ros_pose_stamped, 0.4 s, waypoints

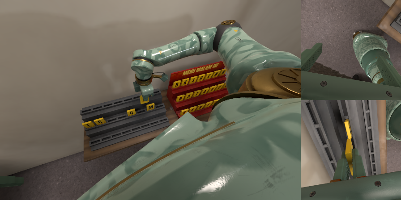R 361 -219 1012, 1 1 -100, -95 33 0, 8. L 312 329 1069, 0 0 -100, 0 -100 0, 110. Base. Head -38 56. Camera 92 -44 1463, 44 -34 -83, -61 -79 0
right_pose: {position: {x: 0.3610, y: -0.2187, z: 1.0121}, orientation: {x: -0.581, y: 0.814, z: 0.002, w: 0.005}}
right_gripper: {position: 0.0080}
left_pose: {position: {x: 0.3119, y: 0.3286, z: 1.0693}, orientation: {x: 1.000, y: 0.001, z: 0.002, w: 0.001}}
left_gripper: {position: 0.1100}
base: {forward: 0.0000, left: 0.0000, turn_left: 0.000}
head: {pan: -0.662, tilt: 0.976}

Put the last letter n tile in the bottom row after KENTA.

right_pose: {position: {x: 0.2842, y: -0.3490, z: 0.9917}, orientation: {x: -0.581, y: 0.814, z: 0.002, w: 0.001}}
right_gripper: {position: 0.0000}
left_pose: {position: {x: 0.3118, y: 0.3287, z: 1.0694}, orientation: {x: 1.000, y: 0.001, z: 0.002, w: 0.000}}
base: {forward: 0.0000, left: -0.0002, turn_left: 0.000}
